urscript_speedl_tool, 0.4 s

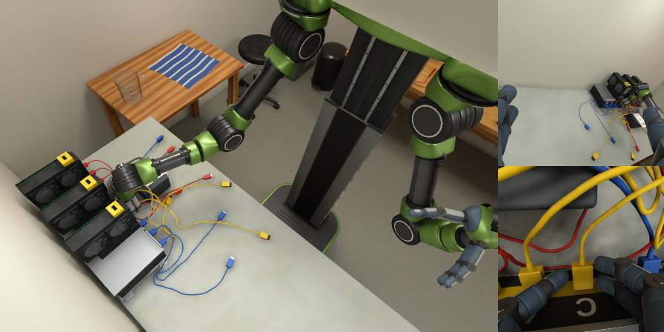R -361 1019 479, 0 99 -14, 78 -8 -62, 27, tips 0 -22 145, 12 22 146, -12 22 147. L 427 588 210, -91 30 -29, -38 -34 86, 126, tips 0 75 145, 12 -74 147, -12 -74 147. Base. Camera 1934, 6 83 55, 100 -7 0

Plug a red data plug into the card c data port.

speedl(in_tool([0.069, 0.025, -0.119, -0.11, -0.55, 0.42]), a=5) # right
rq_move(211) # right
set_thumb([0.000, 0.000, -0.001]) # right
set_index([0.000, 0.001, 0.002]) # right
set_middle([0.000, 0.000, -0.001]) # right
speedl(in_tool([0.000, 0.000, 0.000, 0.00, 0.00, 0.00]), a=5) # left
rq_move(0) # left
set_thumb([0.000, 0.000, 0.000]) # left
set_index([0.000, 0.000, 0.000]) # left
set_middle([0.000, 0.000, 0.000]) # left
set_base([0.000, 0.000, 0.000])
